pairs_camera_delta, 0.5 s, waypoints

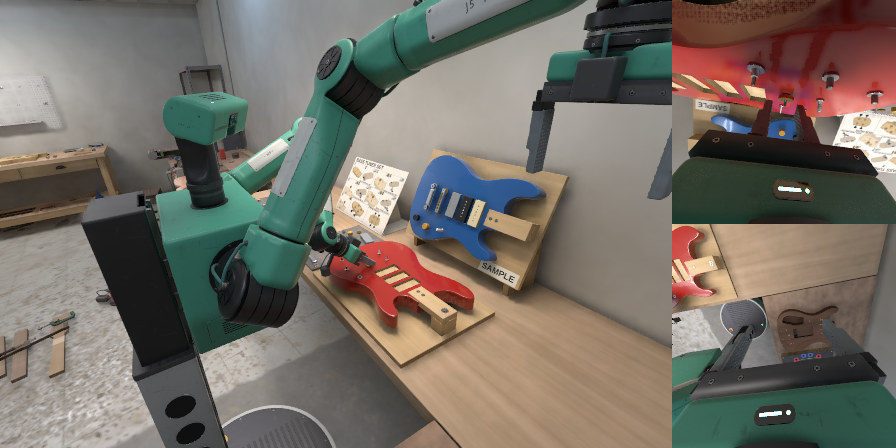R 278 -56 354, 6 91 41, 49 33 -80, 110. L 106 121 1076, 71 39 59, -49 -33 81, 33. Base. Camera 655, -6 -91 -41

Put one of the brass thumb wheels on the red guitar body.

R: position x=+0 y=+0 z=+0 rotation rx=+0.0 ry=+0.0 rz=-0.1 | L: position x=+1 y=+12 z=+5 rotation rx=+0.0 ry=+0.2 rz=-0.2 | base forward=+0 left=+0 turn_left=+0.0
